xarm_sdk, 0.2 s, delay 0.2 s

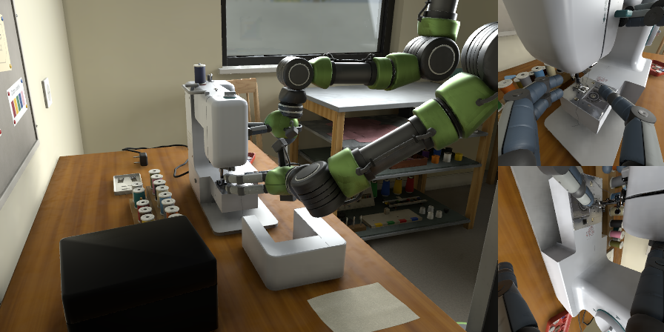R 560 -201 109, 70 10 -71, 70 9 71, 126, tips 0 -103 127, 12 101 131, -12 102 129. L 600 -96 106, 70 -68 -21, -71 -69 -11, 53, tips 0 35 146, 12 -34 147, -12 -34 147. Base. Camera 721 726 433, -16 -93 -34, -99 17 0
right.set_servo_cartesian([560.3, -201.0, 108.8, 135.0, -0.3, 97.5])
right.set_gripper_position(850)
right.move_thumb(0.0, -103.1, 126.9)
right.move_index(11.5, 100.8, 130.8)
right.move_middle(-11.5, 102.3, 128.7)
left.set_servo_cartesian([600.4, -96.5, 106.0, -152.4, -76.6, -72.6])
left.set_gripper_position(355)
left.move_thumb(0.0, 35.4, 145.6)
left.move_index(11.5, -34.5, 146.6)
left.move_middle(-11.5, -34.2, 146.6)
base.move(0.0, 0.0, 0.0)

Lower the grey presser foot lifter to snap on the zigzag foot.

right.set_servo_cartesian([561.7, -201.1, 100.7, 135.0, -0.3, 97.5])
right.move_thumb(0.0, -103.3, 126.7)
right.move_index(11.5, 106.4, 123.3)
right.move_middle(-11.5, 102.2, 128.9)
left.set_servo_cartesian([600.3, -96.5, 106.0, -152.5, -76.6, -72.5])
left.move_thumb(0.0, 35.8, 145.6)
left.move_index(11.5, -34.7, 146.5)
left.move_middle(-11.5, -34.7, 146.5)
base.move(0.1, 0.0, 0.0)
